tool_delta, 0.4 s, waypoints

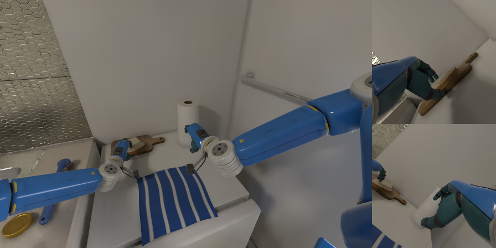R 13 349 479, -23 76 61, -27 -65 71, 41, tips 15 9 124, 15 86 126, 6 43 74. L -272 473 564, -7 71 70, 8 71 -71, 33, tips 15 -21 125, 21 -68 126, 4 -69 125. Base. Camera 513, 0 50 87, 100 0 0

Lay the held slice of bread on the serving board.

R500500501500500500501t500500500i500500500m500500500 L499489431500500500523t500514499i500481500m500482500 B500500500
